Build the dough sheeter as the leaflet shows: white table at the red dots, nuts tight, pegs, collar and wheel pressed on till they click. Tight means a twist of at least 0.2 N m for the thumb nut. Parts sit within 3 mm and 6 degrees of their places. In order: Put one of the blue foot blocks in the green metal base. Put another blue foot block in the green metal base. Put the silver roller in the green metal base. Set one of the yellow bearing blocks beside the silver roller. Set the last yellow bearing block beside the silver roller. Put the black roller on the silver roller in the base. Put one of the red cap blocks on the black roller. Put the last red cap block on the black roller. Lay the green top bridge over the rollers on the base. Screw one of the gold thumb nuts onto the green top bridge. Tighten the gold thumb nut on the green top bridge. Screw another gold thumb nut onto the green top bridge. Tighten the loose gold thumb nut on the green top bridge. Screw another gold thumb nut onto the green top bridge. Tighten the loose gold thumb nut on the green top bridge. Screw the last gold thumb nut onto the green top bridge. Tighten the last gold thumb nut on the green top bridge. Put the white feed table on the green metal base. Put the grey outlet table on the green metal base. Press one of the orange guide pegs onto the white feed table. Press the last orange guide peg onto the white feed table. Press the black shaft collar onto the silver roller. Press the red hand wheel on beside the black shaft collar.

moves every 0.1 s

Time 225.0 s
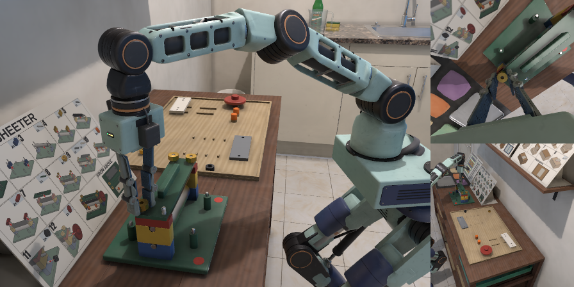C526 R466601396500600500571500571026e536535449

R500500499499559500500
R500500499499559500500e501497498
R500500499499559500500
R500500499499559500500
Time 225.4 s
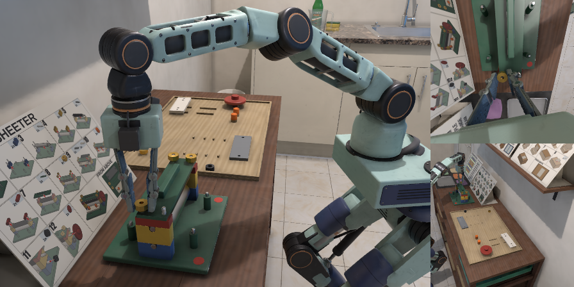C526 R466601396500600500600500491026e537534448

R500500499500559500500
R499500499500559500500
R499500499499560500500
R499500499499560500500
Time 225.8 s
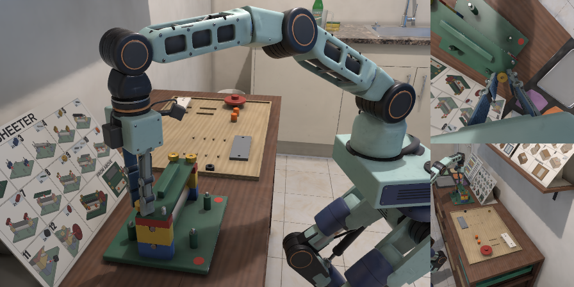C526 R466601396500600500556500417026e539533445

R499500499499558500500
R499500499499559500500
R499500499499559500500
R499500499500559500500
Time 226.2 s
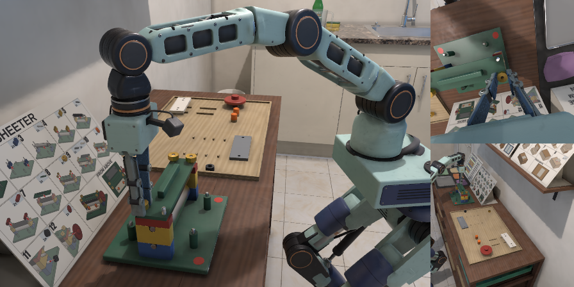C526 R466601396500600500472500404026e540532443

R499500500500559501500
R499500500499559501500
R499500500499559500500
R499500500500559500500
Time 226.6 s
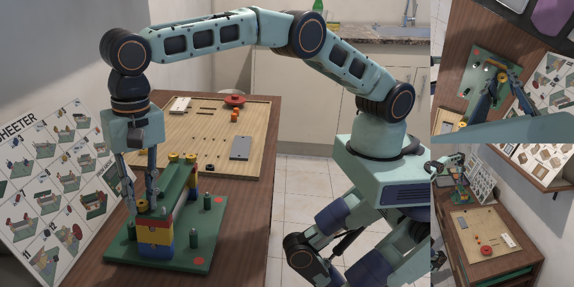C526 R466601396501600500408501460026e542532440

R499500500500559500500
R500500500500557500500e503499498
R500500500500553500500
R500499500500545500514
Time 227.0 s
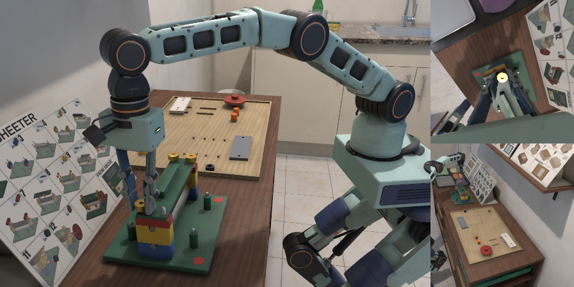C526 R466601396501600500409500541026e543532438

R500499500500527500511
hold
R500499500500501500500
hold
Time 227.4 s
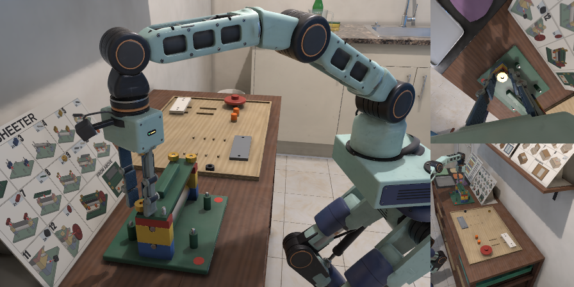C526 R466601396500600500421500562037e543532438

hold
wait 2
R500501500500482500500
R500501500500463500500
R500500501500451501500
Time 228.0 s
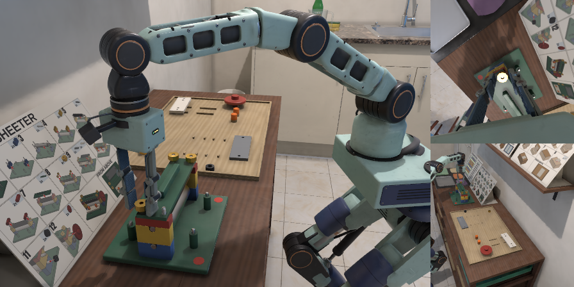C526 R466601396501600500408500538037e542533438

R500500500500445501500
R500500500501442500500
R500501500501441500500
R500501501500442500500
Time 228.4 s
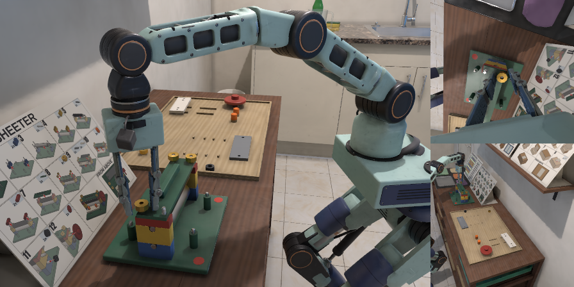C526 R466602395500600500410500456037e542532440

R500499501500442500500
R500500500501441500500
R500500500501441500500
R500500500500441500500
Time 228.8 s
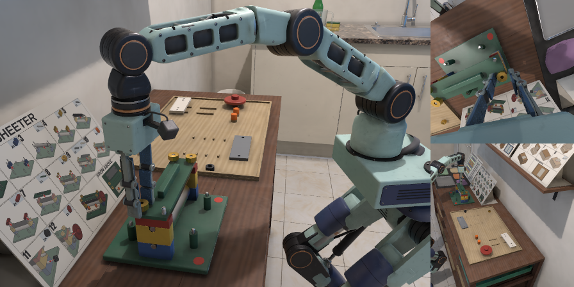C526 R466601396500600500477500403037e540532443

R500500500500442500500
R500500500501441500500e496503508
R500500499501441500500
R499500500500442500500
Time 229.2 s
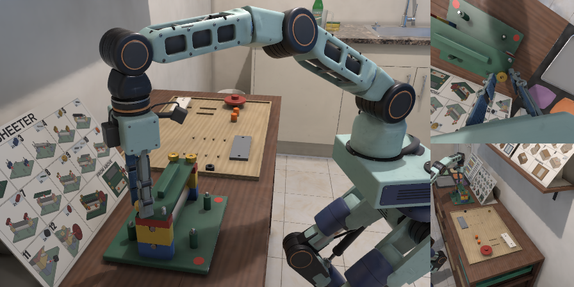C526 R466601396500600500560500420037e538533445

R500501500500441500500
R501501501500440500500
R501500500500440500500
R500500500501442500500
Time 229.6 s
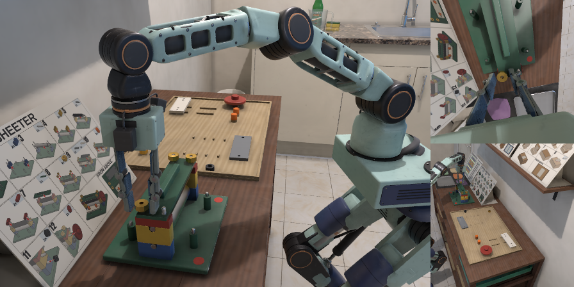C526 R466601396500600499600500496037e537534448

R500500500501442501500
R500500499500441500500
R500499500500441500500
R499501500500441500500
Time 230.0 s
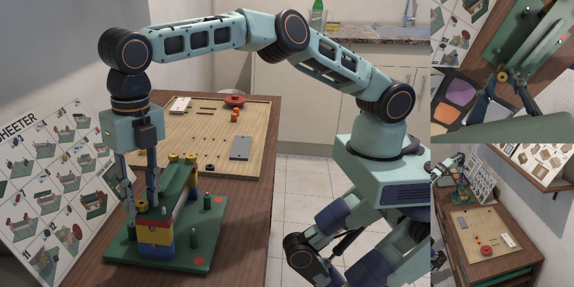C526 R466601396500600500567500574037e536535449

R500501500500442500500
R500500500500448500500
R500499500500457501475
R500500500500474501500
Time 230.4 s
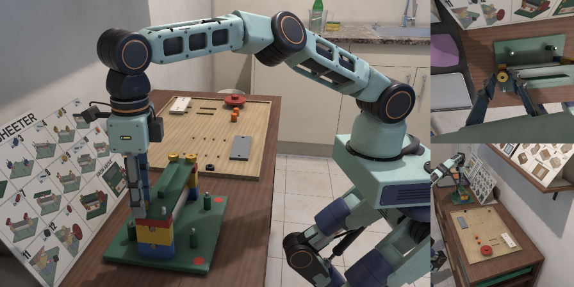C526 R466601396500600500496500600035e535536450

R500501500500491500500
hold
R500501500500500500500
hold
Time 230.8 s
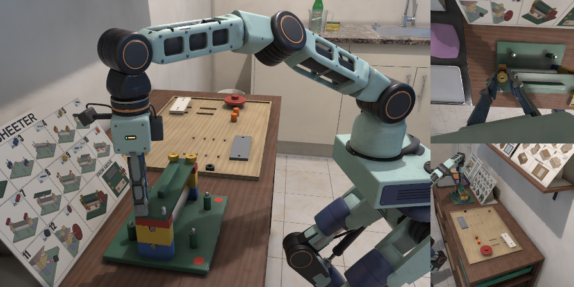C526 R466601396500600500488500599026e534536451

hold
hold
R500500500500518500500e499501502
R500500500500538500500
R500500500500550500500
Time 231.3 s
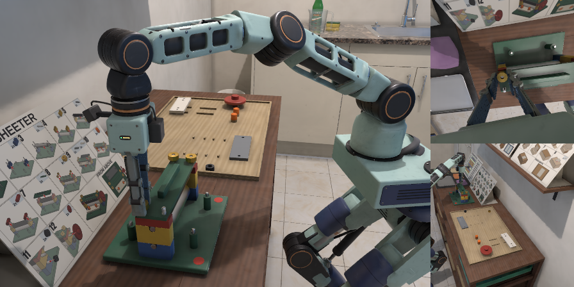C526 R466601396500600500516500599025e534536451

R500500499500555500500
R500500499499558500500
R500500499499558500500
R500500499499559500500
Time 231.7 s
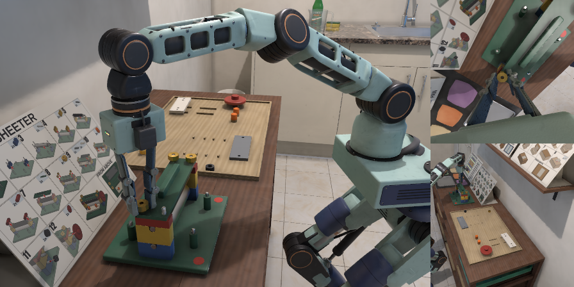C526 R466601396500600500584500554025e536535449

R500500499499559500500
R500500499499558500500
R500500499500558500500
R500500499500558500500
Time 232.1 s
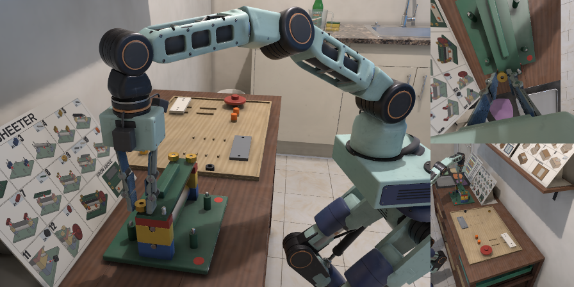C526 R466601396500600500598500480025e538533447

R499500499499559500500
R499500499499558500500
R499500499499560500500
R499500499499558500500
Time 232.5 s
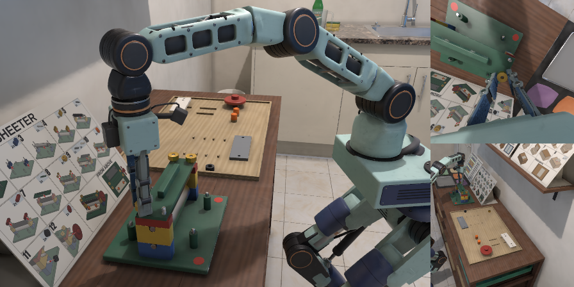C526 R466602396500600500537500407025e539533444

R499500499500559500500e503500497
R499500499500559500500
R499500499499558500500
R499500500499559501500
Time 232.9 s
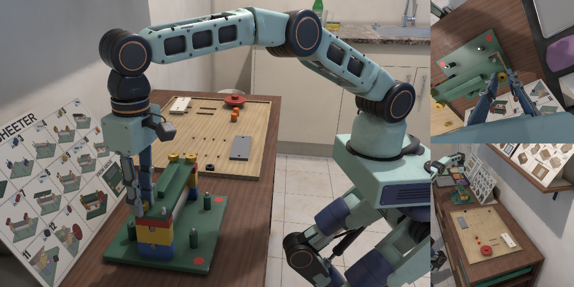C526 R466602396500600500452501412025e540533442

R499500500500558501500
R499500500500559500500
R500500500499559500500
R500500500500559500500
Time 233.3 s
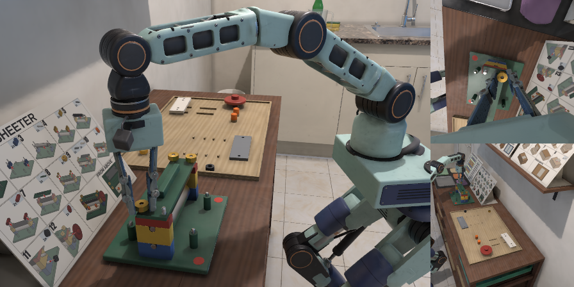C526 R466602396501600500402501482025e542532440

R500500500500557500500
R500500500500553500500
R500499500500544500514
R500499500500526500512
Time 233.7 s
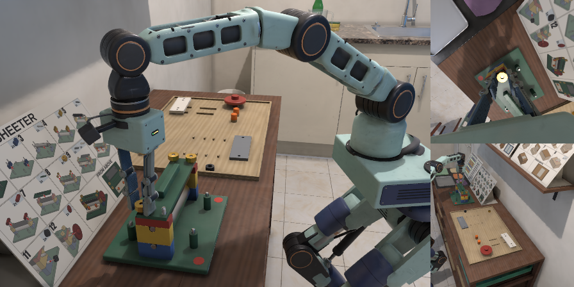C526 R466602396500600500417500555027e543532438

R500499500500509500500
hold
hold
hold
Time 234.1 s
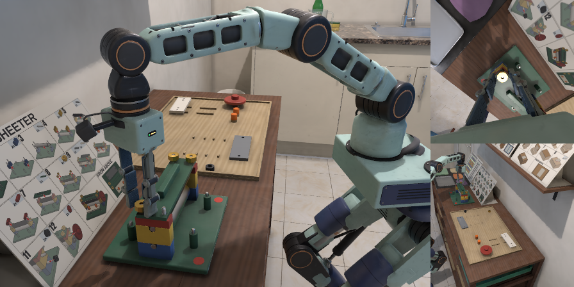C526 R466601396500600500421500562038e543532437

R500500500500482500500
R500501500500462500500
R500500500500449500500
R500500500500444501500
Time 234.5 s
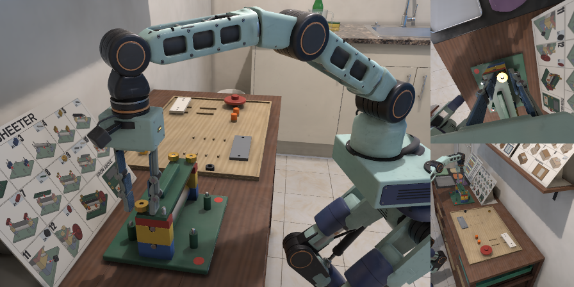C526 R466602396501600500402501520038e542532439

R500500500500442501500
R500500500501441500500
R500500500501441500500e494503508
R500501500501441500500
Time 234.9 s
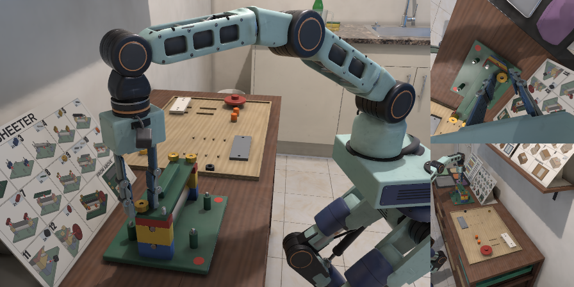C526 R466602396500600500429500429038e541532441

R500500501500441500500
R500500500500441500500
R500500500500442500500
R500500500501441500500
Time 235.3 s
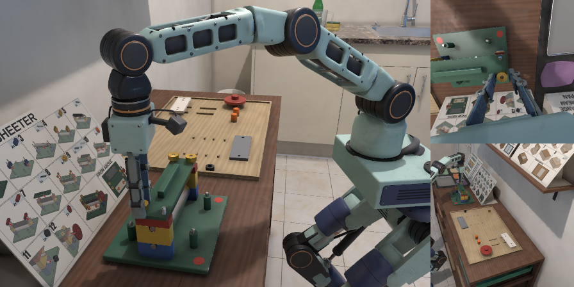C526 R466602396500600500509500400038e540532444

R500500500501440500500
R500500500500440500500
R500500500500441500500
R500500500500442500500
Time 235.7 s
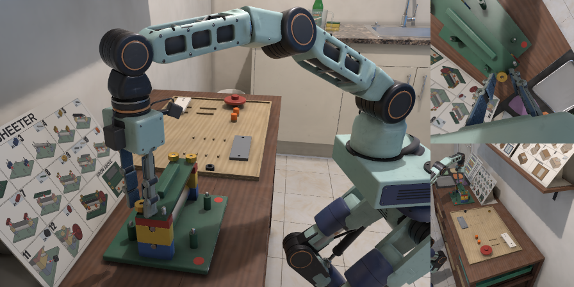C526 R466602396500600500583500444038e538533446

R500500500501442500500
R500500500501441500500
R500501500500442500500
R500500501500442500500
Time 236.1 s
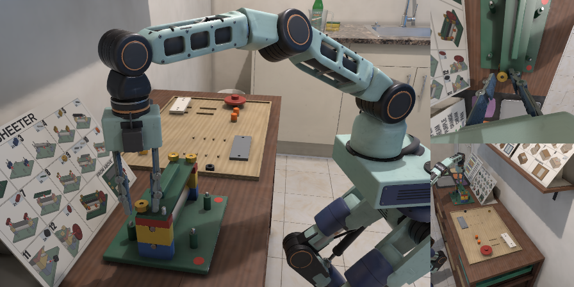C526 R466602396500600500596500528038e537534448

R500500501500441501500
R500500499500441501500
R500500500500441500500e494506505
R500500500501443500500
